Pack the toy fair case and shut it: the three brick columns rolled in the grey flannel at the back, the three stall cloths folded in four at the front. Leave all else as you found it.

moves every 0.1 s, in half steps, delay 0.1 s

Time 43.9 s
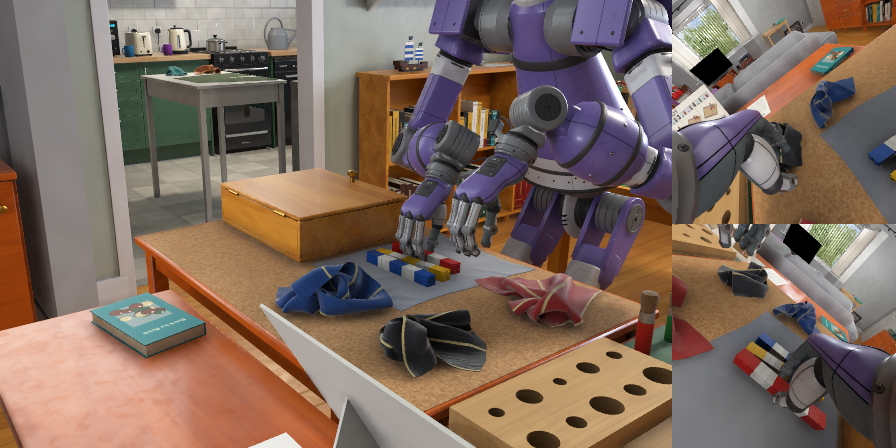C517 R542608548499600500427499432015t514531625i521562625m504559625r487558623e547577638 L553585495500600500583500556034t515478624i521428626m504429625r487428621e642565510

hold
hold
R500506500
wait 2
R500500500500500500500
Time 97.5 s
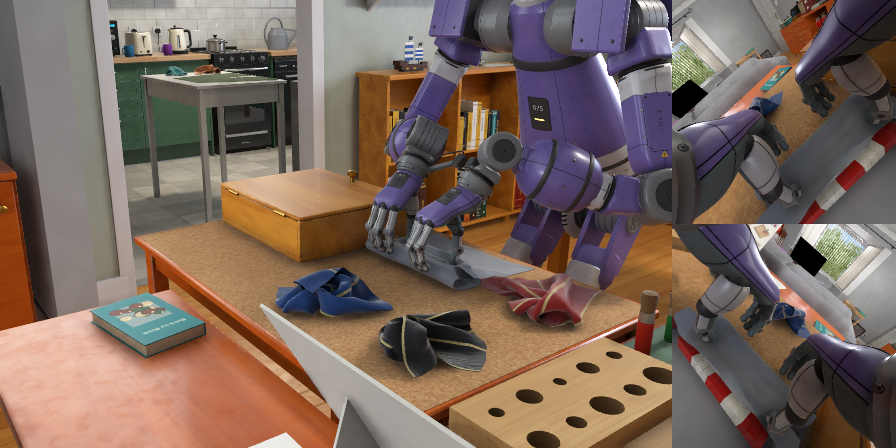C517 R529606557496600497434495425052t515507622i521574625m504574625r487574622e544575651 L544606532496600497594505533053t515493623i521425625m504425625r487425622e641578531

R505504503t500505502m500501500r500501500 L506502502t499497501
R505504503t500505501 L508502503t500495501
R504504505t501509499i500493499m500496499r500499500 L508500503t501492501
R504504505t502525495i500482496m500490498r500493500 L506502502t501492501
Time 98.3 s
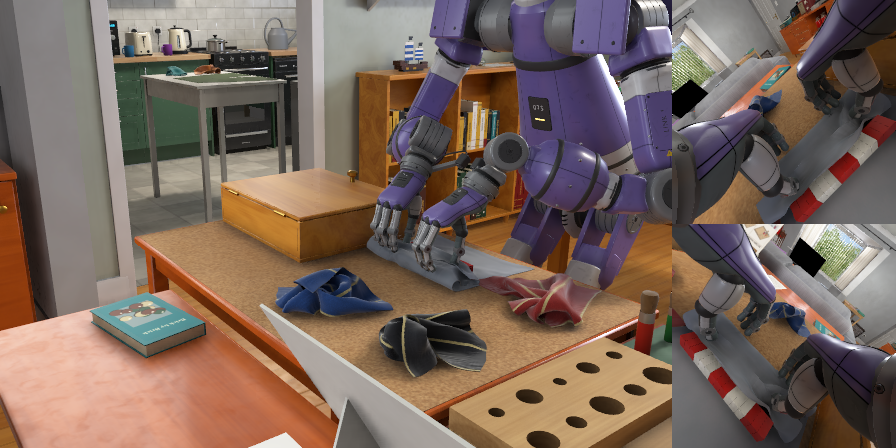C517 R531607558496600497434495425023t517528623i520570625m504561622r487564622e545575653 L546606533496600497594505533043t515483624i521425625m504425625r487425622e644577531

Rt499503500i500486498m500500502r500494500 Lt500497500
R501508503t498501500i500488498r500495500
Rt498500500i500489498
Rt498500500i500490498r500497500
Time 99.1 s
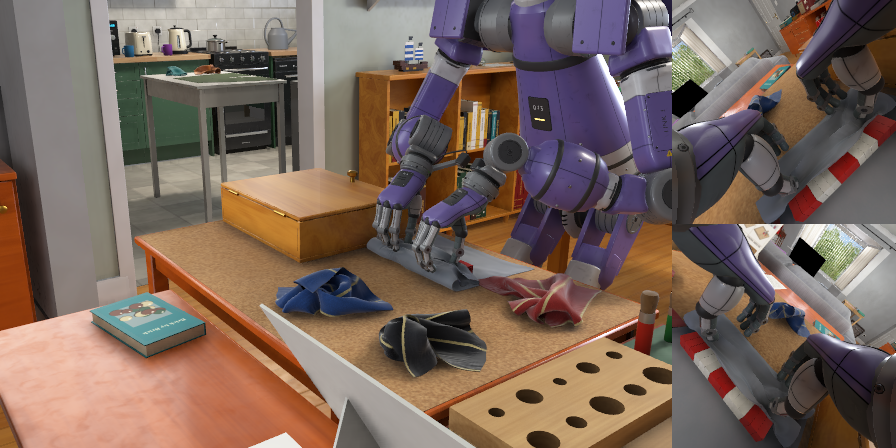C517 R531606558496600497434495425027t516521625i520565626m504561625r487556622e545575652 L546607533496600497594505532041t515481624i521425625m504425625r487425622e644577531

Ri501493499
Rr500498500
Rm500499500
Rm500499500
Rt498504499
Rm500499500r500499500 Lt499499500
hold
hold
Ri499493498
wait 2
Lt500499500
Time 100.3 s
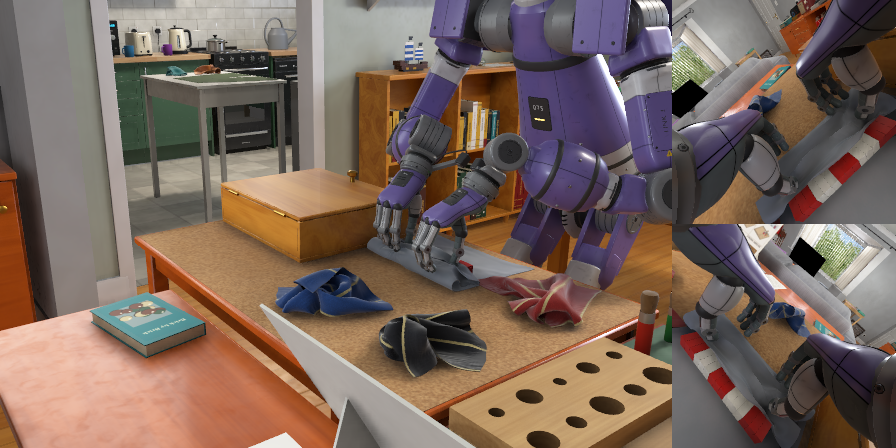C517 R531606558496600497434495425026t517520624i521564627m504558625r487553622e545575652 L546607533496600497594505532041t515481624i521425625m504425625r487425622e644577531

hold
hold
hold
Lt501499500
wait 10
Lt499498499
hold
hold
hold
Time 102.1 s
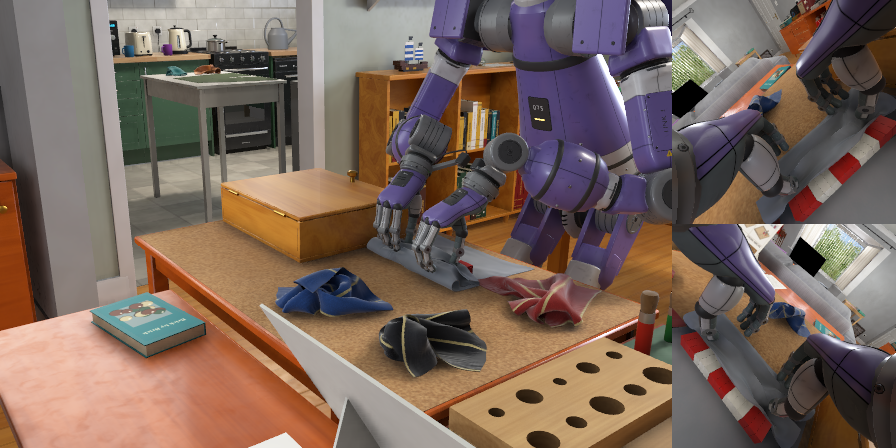C517 R531606558496600497434495425026t517520624i521564627m504558625r487553622e545575652 L546607533496600497594505532041t515481624i521425625m504425625r487425622e644577531

Lt500499500
hold
Lt500499501
R501508503 L500498500
R501500503 L500492500t500499501
R499494502 L498486499
R499488502t499504500 L498482499
R499486502 L500484500t500501500
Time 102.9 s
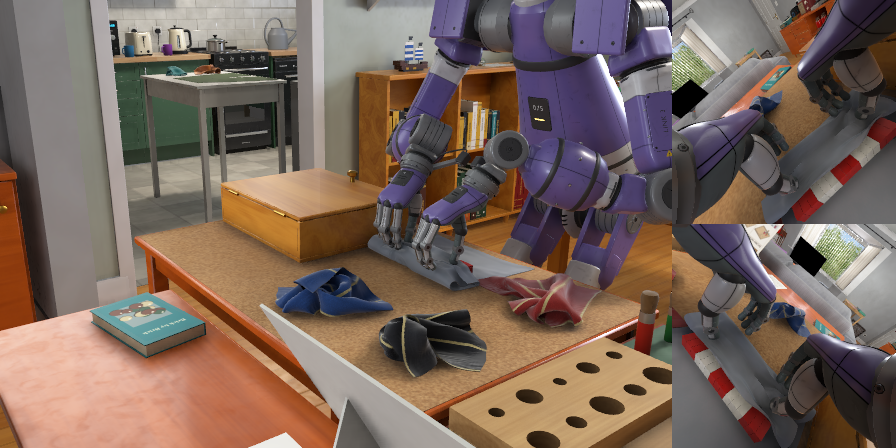C517 R531605559496600497434495425020t515524624i521558625m504558625r487553622e545575652 L546605533496600497594505532040t515480625i521425625m504425625r487425622e643577531

R500490500
Rt500501500i501510500m500510500r500515500 L500498500
Rt500495500i501516500m500515500r500521500
Rt500494500i500516500m500515500r500518500
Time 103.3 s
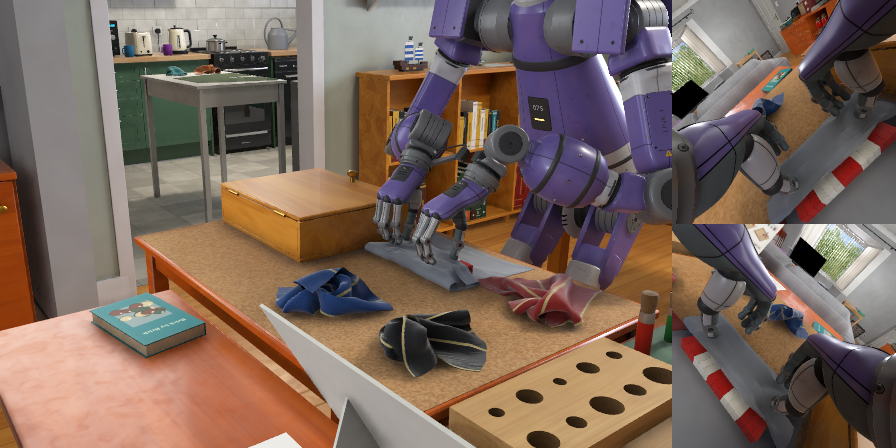C517 R531604559496600497434495425022t515525624i521562625m504563625r487560622e544575652 L546603533496600497594505532041t515481625i521425625m504425625r487425622e643577530

Rt500504500i500501500m500500501r500502500 Lt500497499i500502500m500501500r500502500
R502500501500502500500t500511499i500494500m500495500r500494500 L502500501t500493499i500507500m500507500r500508500
R505500503t500504500i500500501m500499499r500498500 L506500502501498498500t500494500i500510500m500511500r500506500
R508500506501504498500t500503500i500499500m500497499r500497499 L511500502i500505500m500505500r500506500
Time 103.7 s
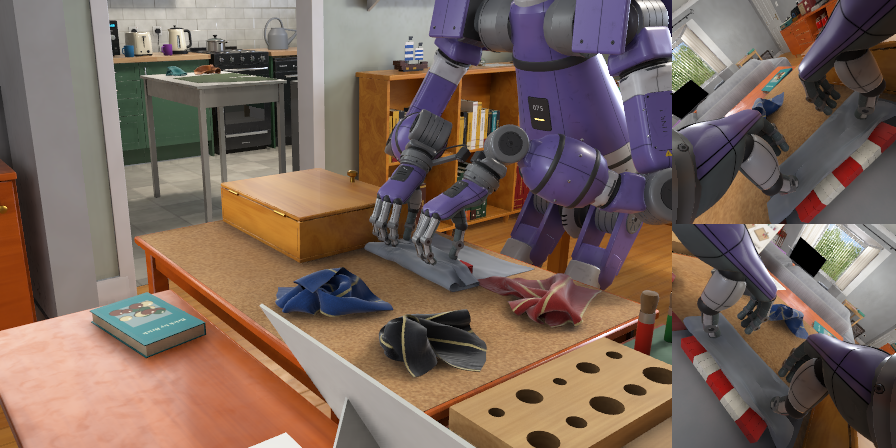C517 R531604559496600497434495425024t515528624i521567625m504568626r487567622e545575652 L546603533496600497594505533034t515477624i521429625m504428625r487429622e643577531

R510500507501506498500t500502500i500498500 L514500504501498498500t500497500i500505500m500505500r500505500
R513498506502508497500t502518495i499487497m500492499 L516500506502498497500t500496500
R514498507502506497500t500501500i500497500m500498500r500499500 L516500506502496497500t500498500i500502500m500501500
R514498507501506498500t500506498i500496499m500498499 L516500506502496497500t501492498i500504499m500502499
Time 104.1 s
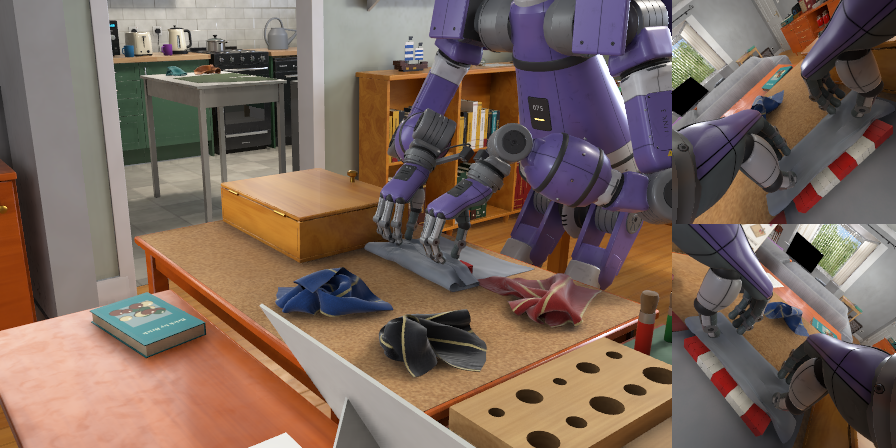C517 R533603560498600499431497428011t516537622i521562624m504564625r487565621e547576652 L549603534497600498594503534023t515473624i521436626m504435625r487435622e645577531

R514500507501506498500t499491503i500503502m500501501 L516500506t500499500i500501500m500501500
R513498506502508497500i500502501 L516500506502498497500t500494499i500503499m500502500
R512498508502508497500 L516500506t501491498i500505499m500503500
R510498507501506498500 L511500505501498498500t500501500i500498500m500500501
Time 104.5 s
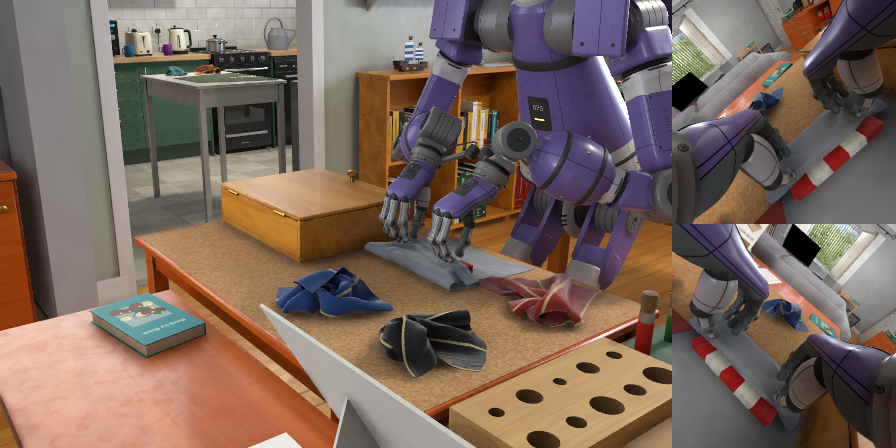C517 R536603562499600500427499432018t515531624i521564626m504564625r487565621e549577651 L552603535499600500593501536016t515468624i521438625m504436625r487435622e647577532

R509500504t500499500 L509502504499498497500m500499500
R506500502500502500500
hold
hold
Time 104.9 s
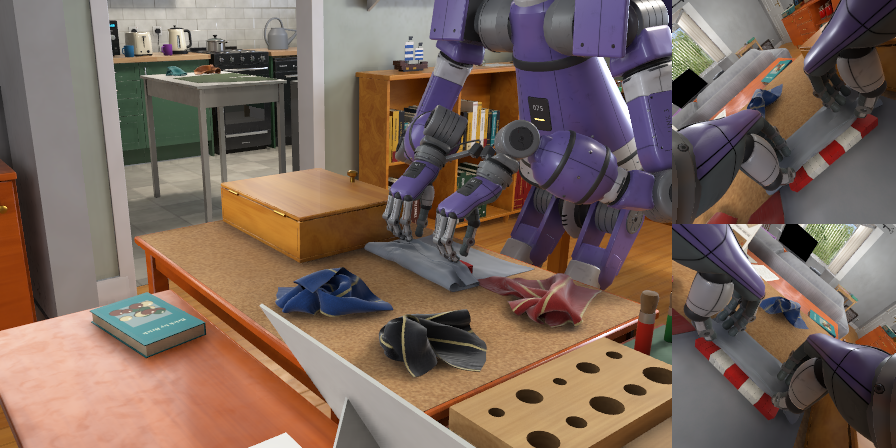C517 R538603563500600500426500433020t515529625i521564626m504564625r487565621e550578651 L554603536501600500593500537019t515470624i521436625m504436625r487435622e647577533

R500504500 L500504500
R502508501 L502508501
R503512502 L503510502
R503512502 L503510502
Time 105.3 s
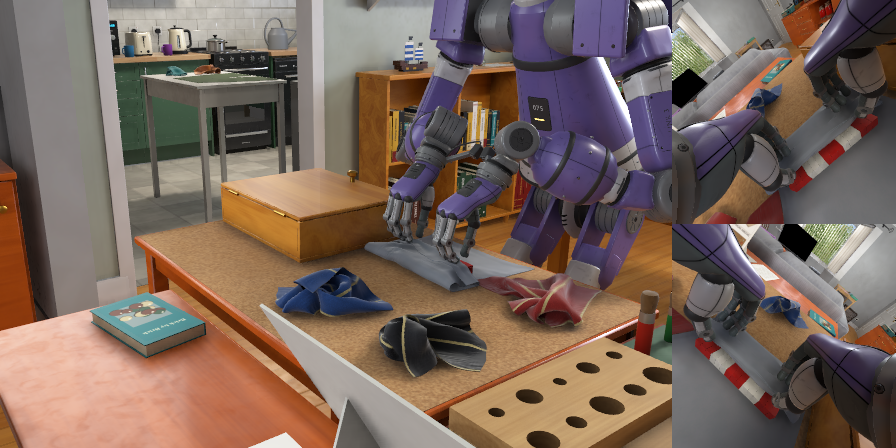C517 R538604563500600500425500433020t515529625i521565626m504564625r487565621e551578652 L554604536501600500593500537020t515470624i521436625m504436625r487435622e648577533

R503512502 L502510501
R503510502 L502510501
L503506499
hold
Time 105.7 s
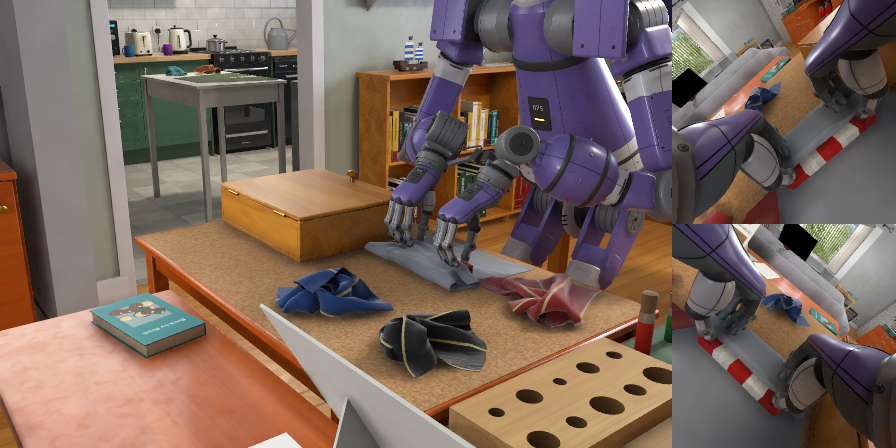C517 R538606563500600500425500433020t515529625i521565626m504564625r487565621e552578653 L555606536501600500593500537020t515470624i521435625m504436625r487435622e649577533

L500502500
hold
Ri500499500
R500502500 Li500500501
hold
R500504500 L500504500m500500501
R500506500
hold
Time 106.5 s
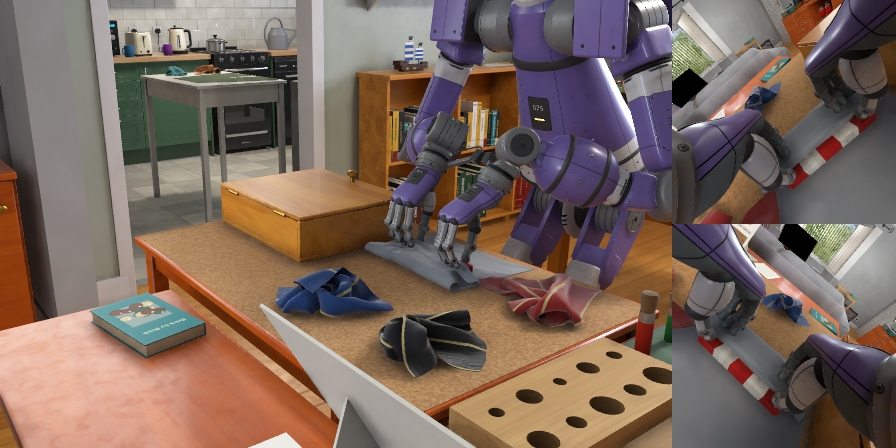C517 R539606563500600500425499433019t515529625i521563626m504564625r487565621e552578653 L555606536500600499593500537019t515470624i521436626m504436625r487435622e649577533

Lm500499500
R500504500i501500500
Ri501501499
Li500499500
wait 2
Rt500504500i499498501m500496500r500496500 L502504501t500498501i500505500m500504500r500505500
R501504503t500505500m500495500r500495500 Lt500496501m500505500r500506500
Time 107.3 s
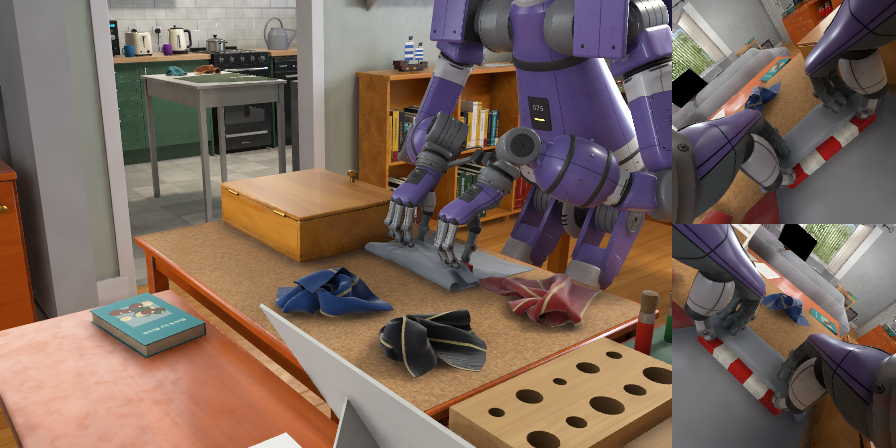C517 R539606563500600500425499433019t515530625i522564625m504563625r487564621e552578653 L555606536500600499593500537019t515470624i521437626m504437625r487436622e649577533

R502502504t500505500i499497501m500495500 L503504502t500496500i500506500m500505500r500506500
R504504505t500506500i500495500m500495500r500495500 L506504502t500494500i500506500m500505500r500506500
R505504503t500505500i500495500m500495500r500495500 L506502502t500494500i500506500m500505500r500506500
Rt500505500i500495500m500495500r500495500 L506502502i500506500m500505500r500506500
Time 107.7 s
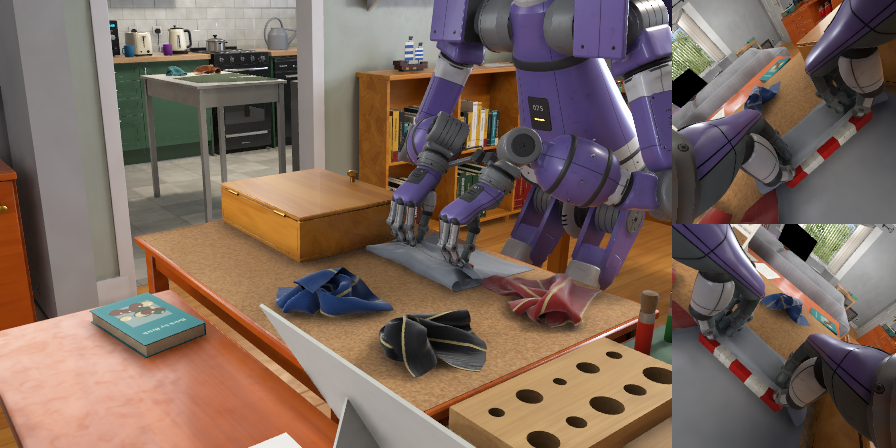C517 R539606564500600500425499433007t515536625i521559626m504557625r487558622e552578653 L556606536500600500593500537005t515464625i521444626m504443625r487444622e650577534

R502502504t500505500i500494500m500495500r500495500 L504502501t500495500i500506500m500505500r500506500
R502502504t500506500i500494500m500495500r500495500 L504504501t500494500i500507499m500505500r500506500
R502504504t500506500i500494500m500495500r500495500 L503504502t500494500i500507498m500505500r500505499
Rt500507500i500493499m500494500r500495500 L503504502t500493499m500505500
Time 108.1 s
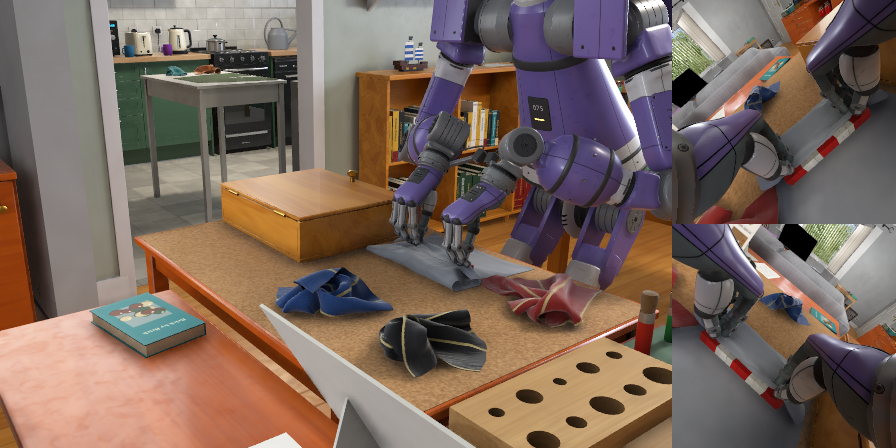C517 R540606564500600499425499433000t515539626i521554626m504553626r487552622e553578654 L556606537500600499593500537000t515460625i521450625m504448626r487451622e651577534

Rt500507499m500497499r500495500 Lt500492499m500506499
R502506501501500498500t501520492i499488495m501492496 L502504501t501486495i499506498m501505498
R502506501t503535485i498479491m501487493 Lt503472489i498513494m501508495
R502504501t504542479i497475488m501484492 Lt505459480i497521489m501513493
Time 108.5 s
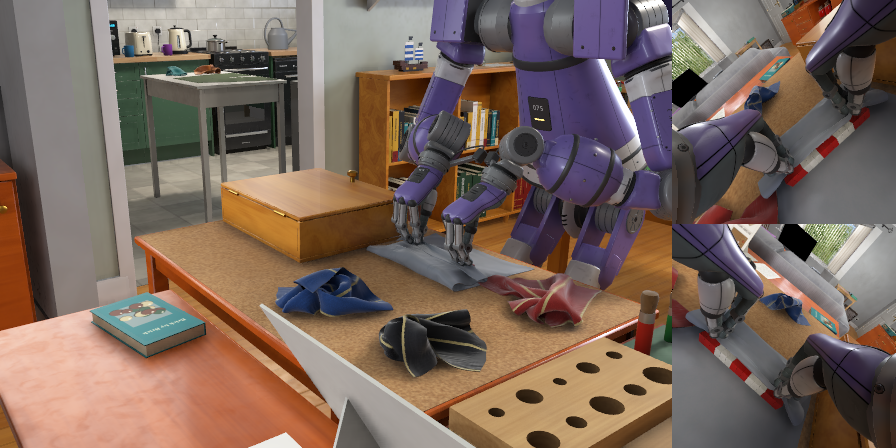C517 R540606564500600499425500433000t515541626i521552626m503552627r487547622e553578654 L556606537500600499593500537000t514457625i522451625m504451626r487453621e651577534

L501502498m501513493
hold
hold
hold
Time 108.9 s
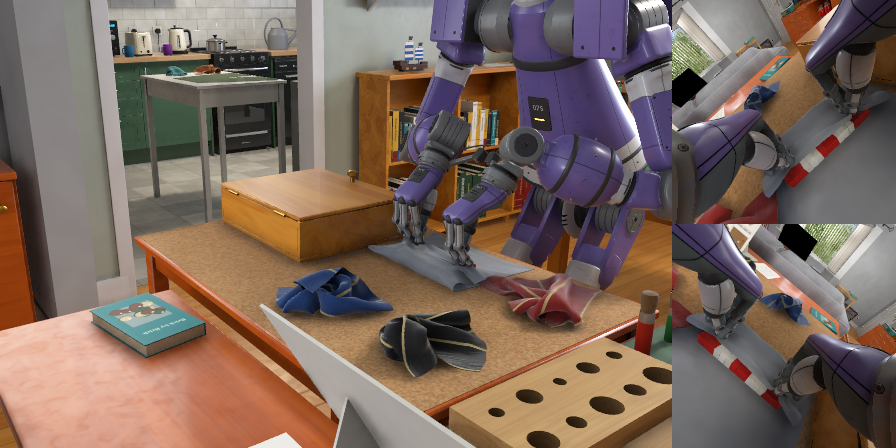C517 R540606564500600500425500433000t517543626i522552626m506549626r487547622e553578654 L557606537501600500593500537000t513451624i522452625m504451626r487453621e651577534

hold
R500500500 L498496499
R498494499 L498490499
R497490498 L497486498
R497488498m499487493 L498486499
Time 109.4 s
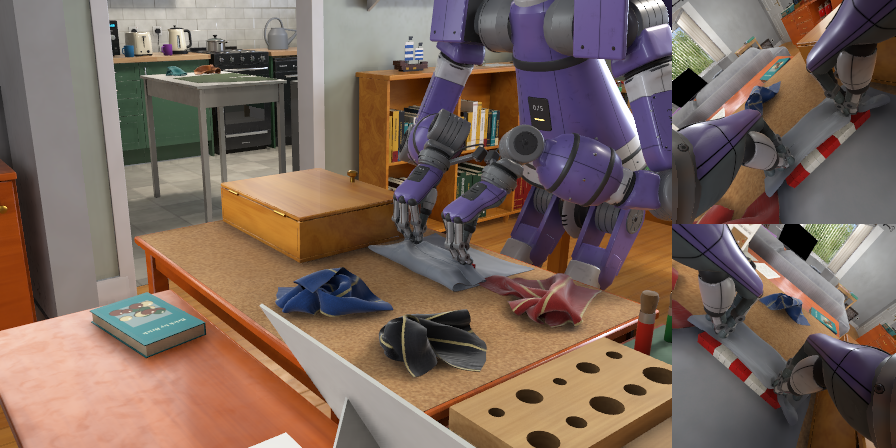C517 R540605564500600500425500433000t517544625i522550626m506549626r487547622e552578653 L556604536501600499593500537000t513451624i522452625m504451626r487453621e650577533

R497486498t503538480 L498486499
R497486498 L497486498
R497486498 L497488498t502504501i499500500m500500499r500498500
R497488498 L497488498t502506500i499498500m500499499r500497500
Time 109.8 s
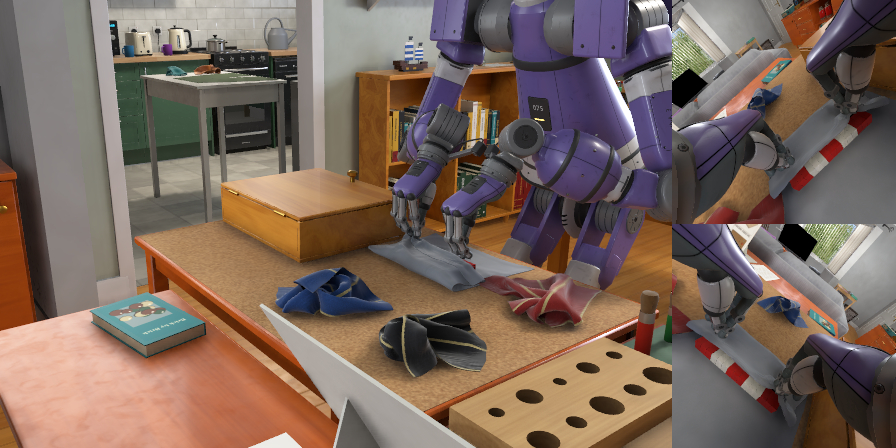C517 R539602564500600500425500433000t515544625i522550626m504548626r487547622e551578652 L556602536501600500593500537000t513452624i522451625m503451626r487452621e649577533

L498492499t502505500
Lt502502500
R500500500 Lt502494498i500502499m500501499
Lt502494498
Lt502499499i501498500m501500500
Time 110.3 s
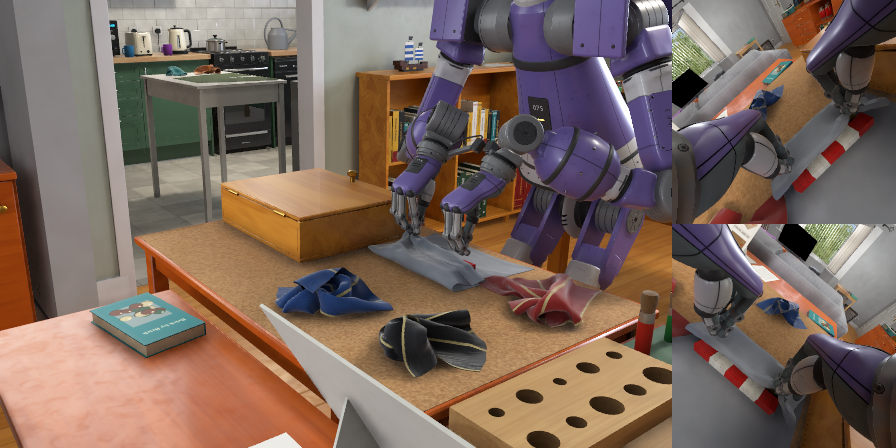C517 R539601564500600500425500433000t515544625i522550626m504548626r487547622e551578651 L556601536501600500593500537000t512457624i521452625m503450625r487450621e648577533

Li501497501
Lm501500500
Li501496501r500499500
R500498500 L503500502499498504500t501506501i501488503m499493501r500492501
R500496500 L505498503496498509500t501518501i501479502m499487501r500485501
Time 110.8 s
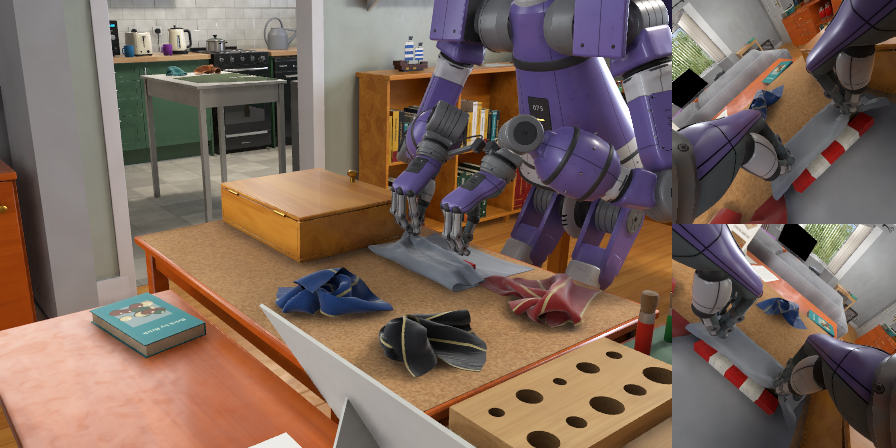C517 R539601564500600500425500433000t515544625i522550626m504548626r487547622e551578651 L556601536500600500593500537000t513458624i522452625m504449625r487449621e649577533

R498494499 L507496507491500513500t501525500i501476501m500478500r500481501
R498492499 L509496508489500517500i500481499m500483499r501487499
R497490501 L511496509488498518500t501511499i499488498m500488499r501490499
R497492501 L512496511488498518500i499495499r500493500
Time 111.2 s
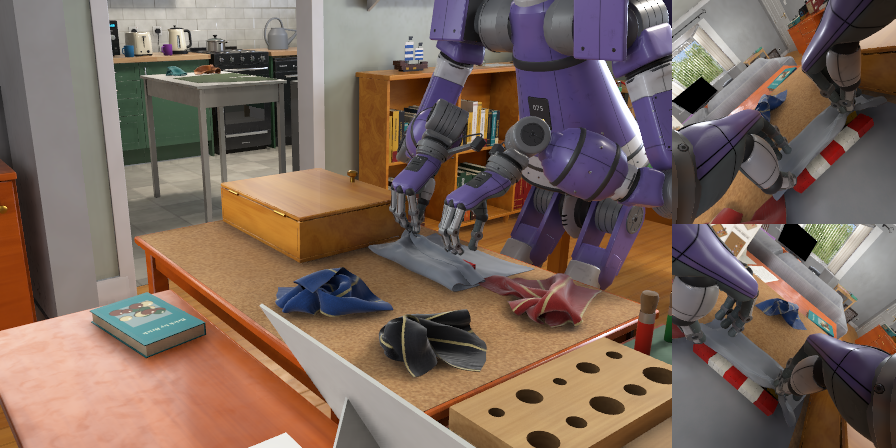C517 R539599563500600500425500433000t515544625i522550626m504548626r487547622e551578651 L557600537490599494592511538038t514481624i523427626m504428625r488431622e656576536

R498492499 L511496509488498518500t501500500r500495500
R498492499 L512498508491500518500
R498492499 L512498508491500518500t501499501i499501500m501500500
R498492499 L512498508488498518500
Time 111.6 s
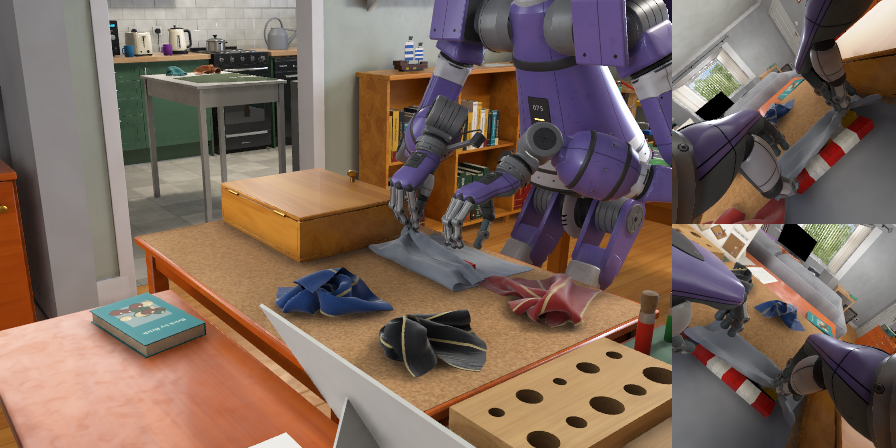C517 R538598563500600500425500433000t515544625i522550626m504548626r487547622e550578650 L559599539478597486589526537043t514482624i522424626m503425625r488425621e665573540

R498492499 L511498509488498518500
R498492499 L511498509488498518500
R497492498 L509498508488498518500
R498490499 L509498508489498517500
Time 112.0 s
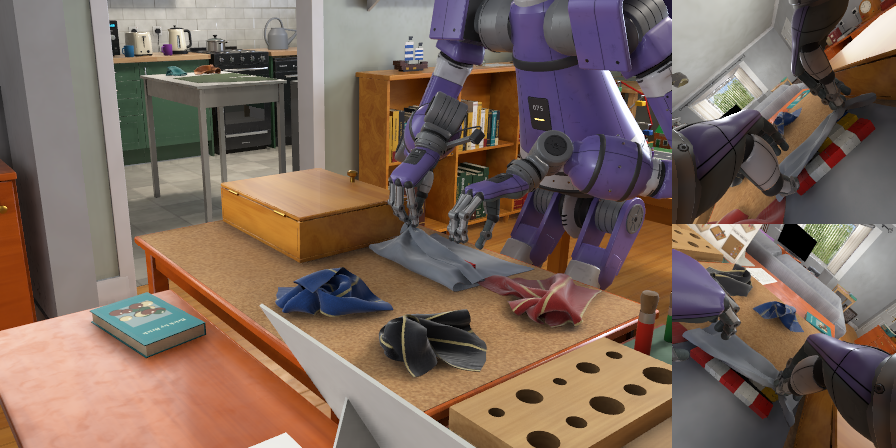C517 R538596563500600500425500433000t515544625i522550626m504548626r487547622e550578649 L560598540466591477584541535042t515482625i521425626m504425625r488425621e673570548

R498490499 L509498508491498518500e529484532
R498492499 L510498507491500518500e528484533
R498494499 L508498506490500515500e523486534
R497496501 L507500504493500510500
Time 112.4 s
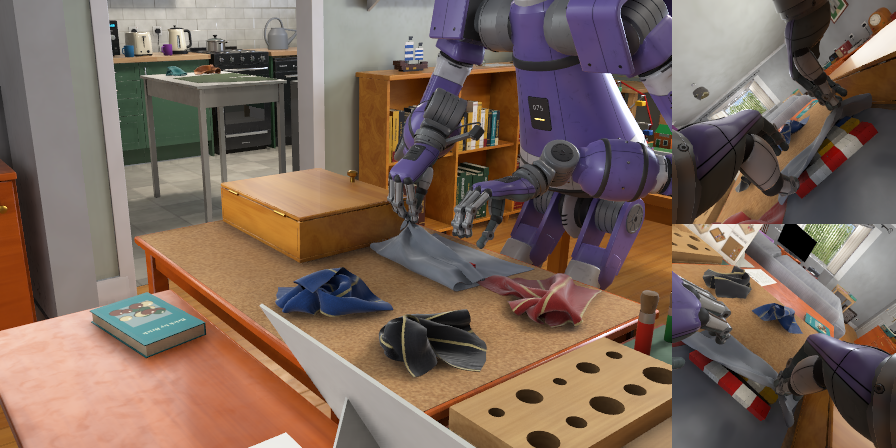C517 R537594563500600500425500433000t515544625i522550626m504548626r487547622e549578648 L562597541455584470578553532042t515482625i521425626m504425625r488425621e678567555

L502500504497500505500
R500500500 L502500501
hold
hold
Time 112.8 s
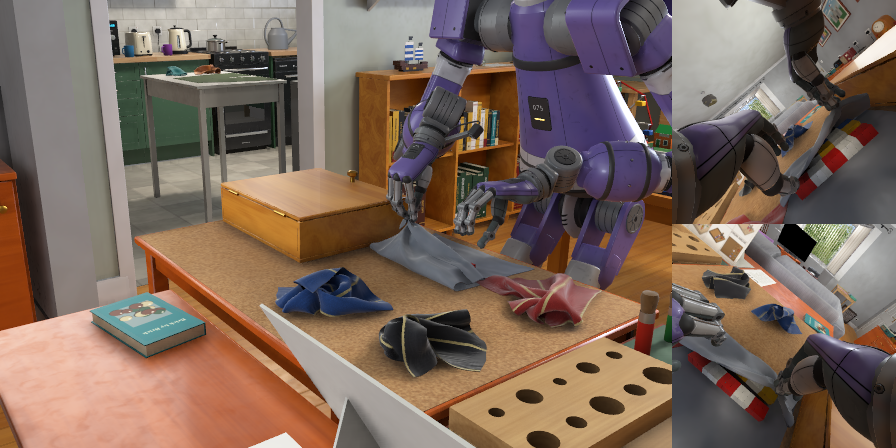C517 R537594563500600500425500433000t515544625i522550626m504548626r487547622e549578648 L562597542452582468576557531042t515482625i521425626m504425625r488425621e679567557

hold
L494502501
L489506502
L484510506
L480512508
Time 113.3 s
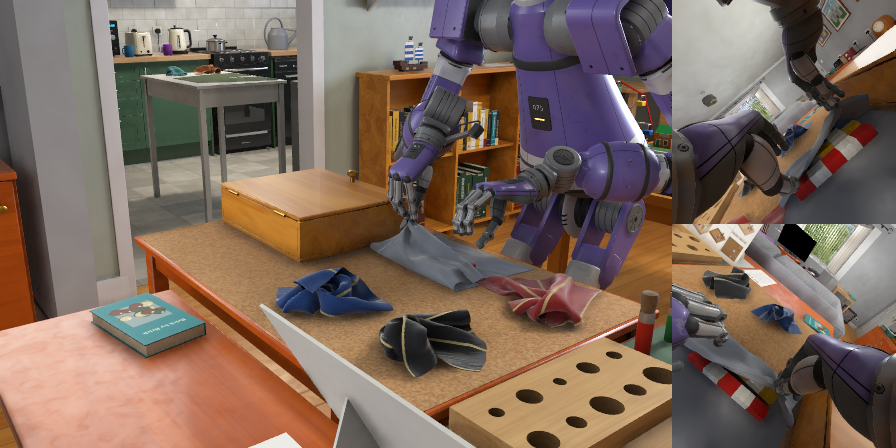C517 R537594563500600500425500433000t515544625i522550626m504548626r487547622e549578648 L561598542452582468577556531042t515482625i521425626m504425625r488425621e677568558

L477512509
L476512508
L477510506
L479510505
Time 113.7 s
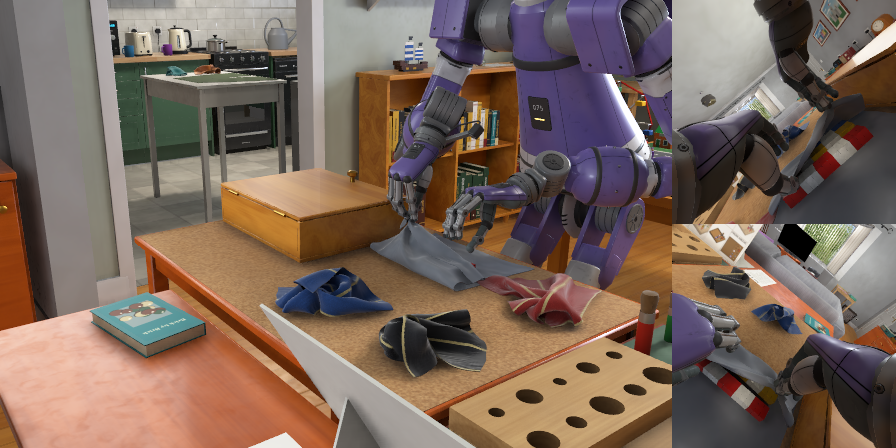C517 R537594563500600500425500433000t515544625i522550626m504548626r487547622e549578648 L556600544452582468576557531042t515482625i521425626m504425625r488425621e673571560

L481508504
L484506499498500499500
L486504496
L487502494
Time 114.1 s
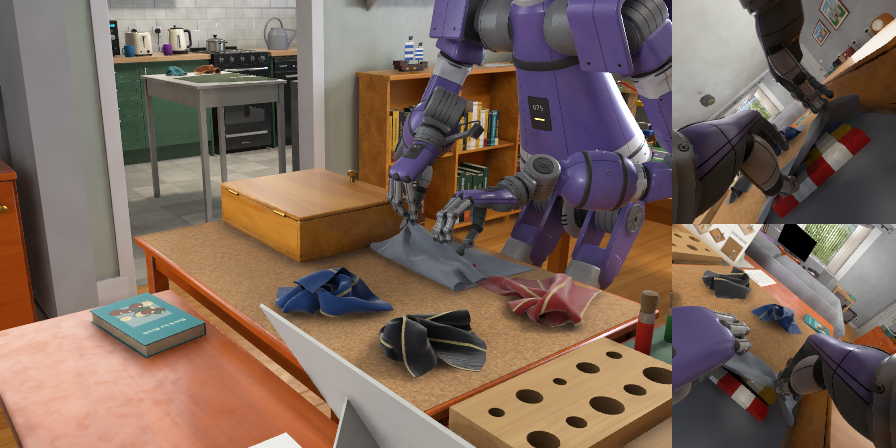C517 R537594563500600500425500433000t515544625i522550626m504548626r487547622e549578648 L553602544453582468577556531042t515482625i521425626m504425625r488425621e669573560

L489502495
L488502492
L488500492
L488500492
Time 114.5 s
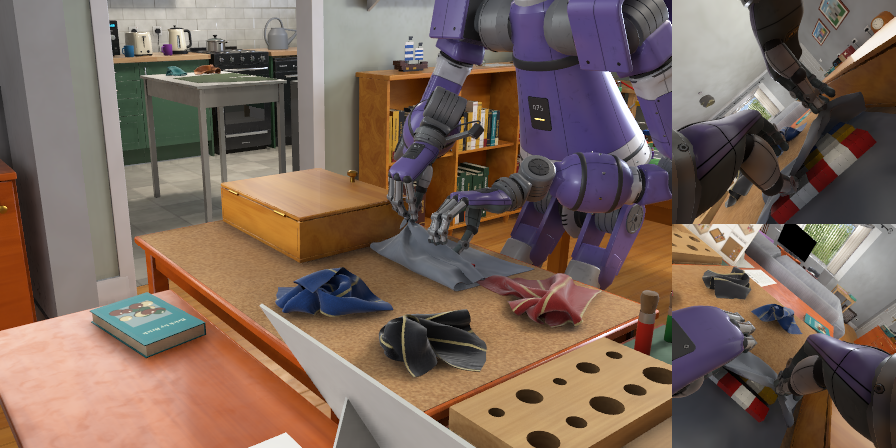C517 R537594563500600500425500433000t515544625i522550626m504548626r487547622e549578648 L550602543453582468577556531041t515481625i521425626m504425625r488425621e667575559

L488500492
L488500492
L492500494
L493500496
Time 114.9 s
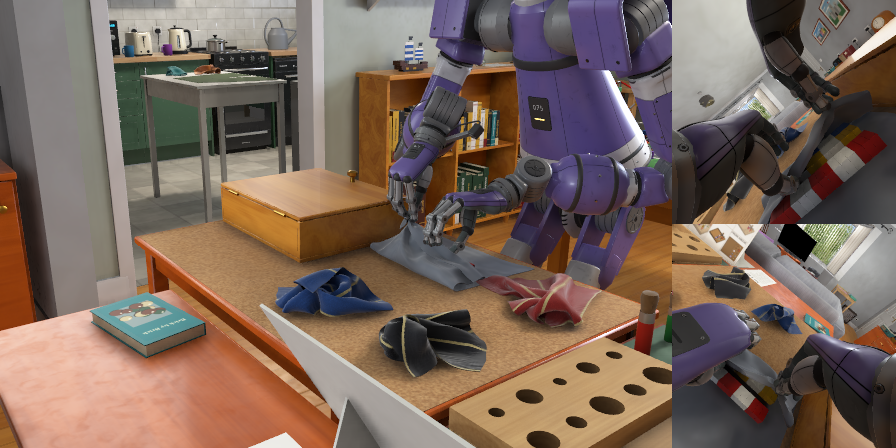C517 R537594563500600500425500433000t515544625i522550626m504548626r487547622e549578648 L548602541453582468577556531041t515481625i521425626m504425625r488425621e664576558

hold
L498500499
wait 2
L502502501t500495500i500506500m500505500r500505500
L503502502
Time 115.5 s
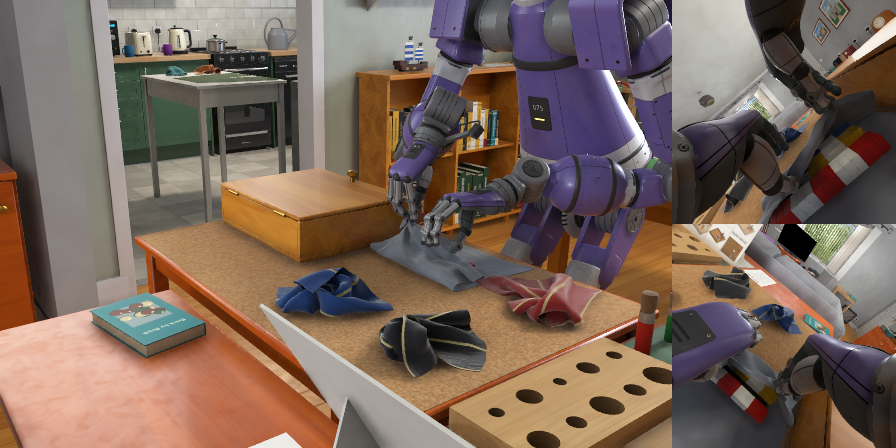C517 R537594563500600500425500433000t515544625i522550626m504548626r487547622e549578648 L547602541453582468577556531041t515481625i521425626m504425625r488425621e664576557

L503502502t500495500i500506500m500505500
L503502502t500495500i500506500m500505500r500504500
L504504501t500495500i500506500m500505500r500504500
L506504502t500495500i500506500m500505500r500504500
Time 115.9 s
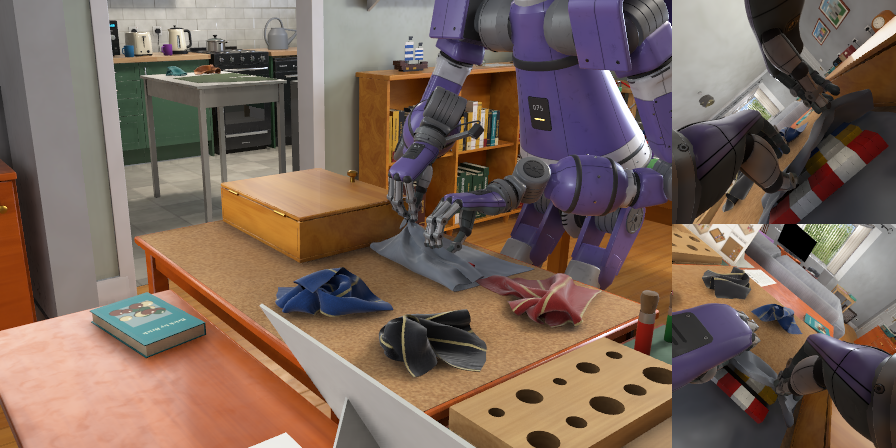C517 R537594563500600500425500433000t515544625i522550626m504548626r487547622e549578648 L548603541453582468577556531028t515475625i521433626m504432625r488431621e665576558

L506504502t500495500i500506500m500505500r500504500
L505502503t500495500i500506500m500505500r500504500
L503502502t500495500i500506500m500505500r500504500
L503502502t500495500i500507500m500505500r500504500e504500498
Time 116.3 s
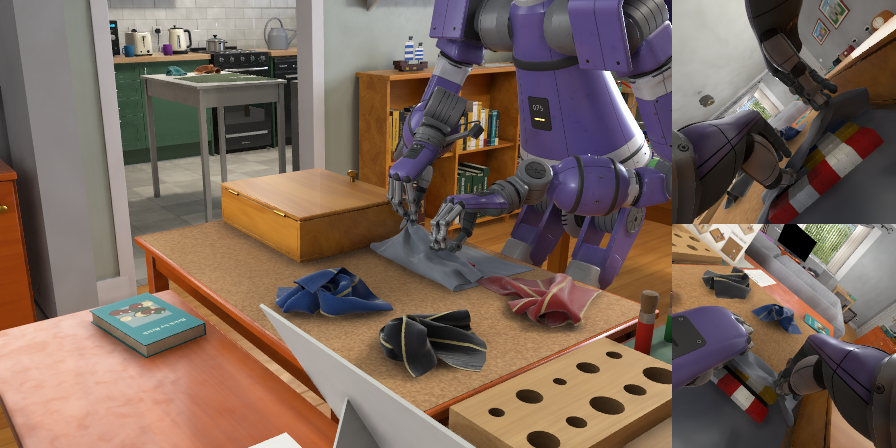C517 R537594563500600500425500433000t515544625i522550626m504548626r487547622e549578648 L549603542453582468577556531015t515469625i521441626m504438625r488436621e666575559

L504504501t499495500i500507500m500505500r500504500e504500498
L504504501t499494500i500507500m500505500r500504500e504498501
L503502502t500494500i500507499m500505500r500504500e503498502
L503502502t500494500i500506498m500505500r500504500e503498502
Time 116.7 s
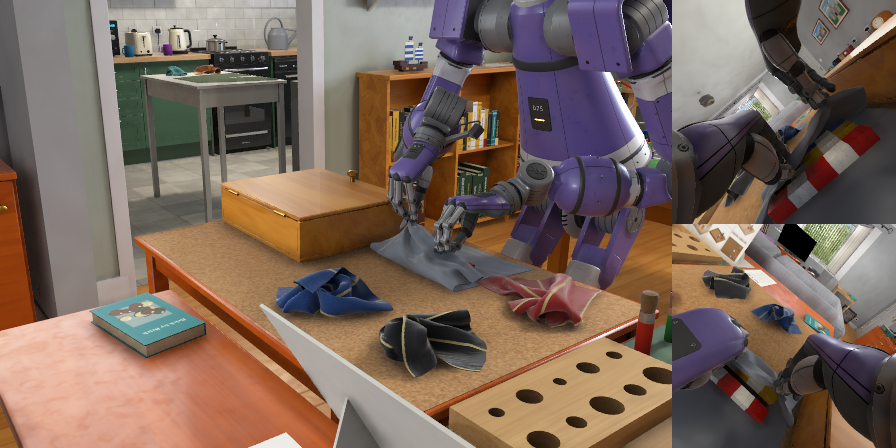C517 R537594563500600500425500433000t515544625i522550626m504548626r487547622e549578648 L550604542453582468577556531002t515463625i521448626m504444625r488441621e667575559

L503502502t500494500m500505500r500505500e503498502
Lt500491499m500505500r500505500e502498501
Lm500505500r500505500
L500502500t501489496i499506498m500503498r500507500
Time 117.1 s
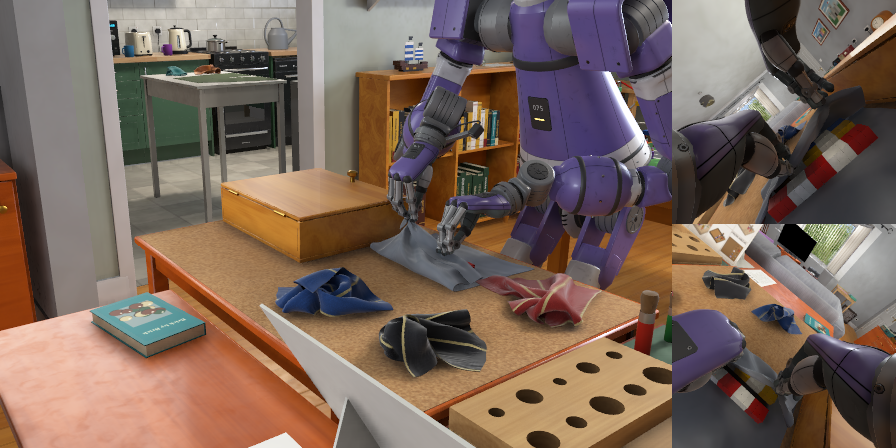C517 R537594563500600500425500433000t515544625i522550626m504548626r487547622e549578648 L550604542453582468577556531000t514461626i522448626m504449626r488446622e667575559

Lt503475490i498514494m500507496r500506500
Lt505464482i497522490m500510494
Lt505461480i497523489m501511494
hold
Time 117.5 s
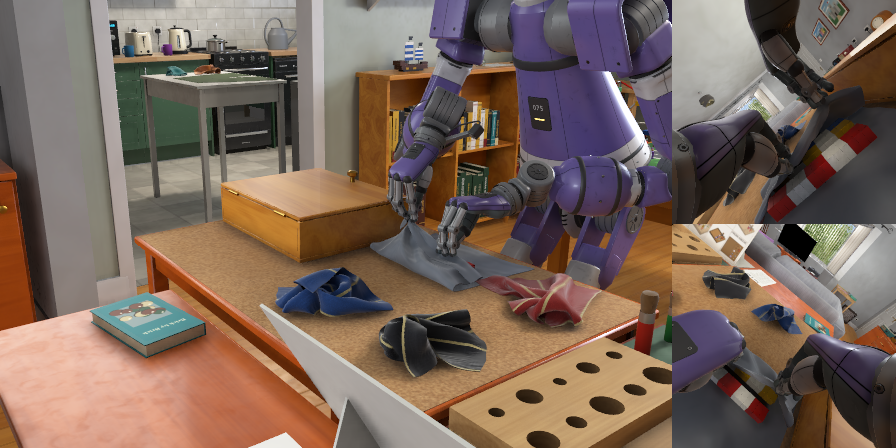C517 R537594563500600500425500433000t515544625i522550626m504548626r487547622e549578648 L550604542453582468577556531000t514459625i522448626m503450625r488453622e667575559

hold
hold
hold
R497498498500498500500 L497496498501500498500
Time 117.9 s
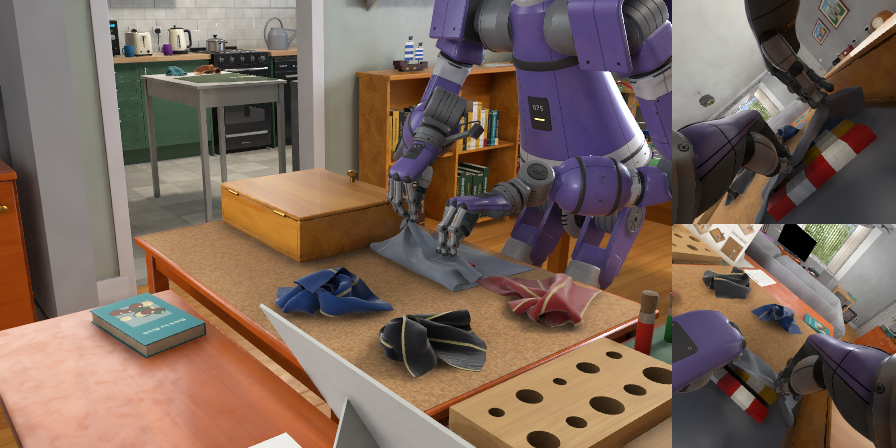C517 R537594563500600500425500433000t515544625i522550626m504548626r487547622e549578648 L550604542453582468577556531000t515459625i521448626m507450626r488453622e667575559

R492498494500494500500 L494490494502502497500
R487496491500492500500 L491482492502504494500
R485496490500490500500 L488478489501506491500
R483494489500488500500 L485478490501506491500
